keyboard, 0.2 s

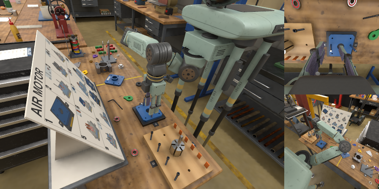R 68 446 458, 0 100 0, -45 0 89, 44. Base. Camera 524, 4 64 77, 100 -7 0

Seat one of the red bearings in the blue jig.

> a31 r9
